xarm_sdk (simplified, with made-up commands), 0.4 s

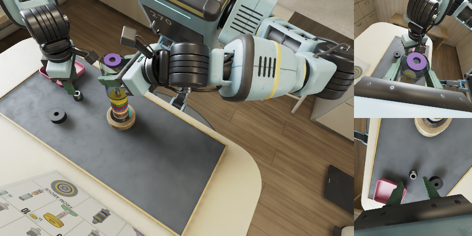R 523 -114 931, 1 -1 -100, 81 59 0, 50. L 507 44 1085, 7 -82 -58, -100 -7 -1, 57. Base. Camera 742 280 1476, -48 -11 -87, -49 86 16
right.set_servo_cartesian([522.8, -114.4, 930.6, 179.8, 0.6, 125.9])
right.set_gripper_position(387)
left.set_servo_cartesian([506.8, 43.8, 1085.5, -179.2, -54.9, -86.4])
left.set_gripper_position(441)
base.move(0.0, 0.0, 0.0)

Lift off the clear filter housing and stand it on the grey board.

right.set_servo_cartesian([522.9, -113.6, 934.2, 179.8, 0.5, 116.2])
left.set_servo_cartesian([556.1, 70.4, 1118.9, -179.5, -55.2, -76.9])
left.set_gripper_position(348)
